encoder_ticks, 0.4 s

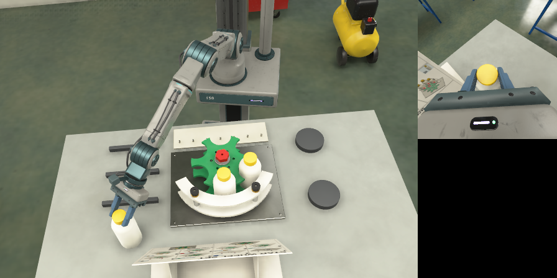R joints 5 53 -19 64 6 21 15, 827 -251 155, 61 -36 -71, -51 -86 0, 46. Torso joints 549. Base. Camera 1331 177 1259, -60 -14 -79, -14 99 -7
2110,2655,1827,2775,2112,2287,2216,46,549,0,0,2048

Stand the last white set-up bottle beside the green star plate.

2110,2649,1827,2772,2111,2295,2215,34,550,0,0,2048
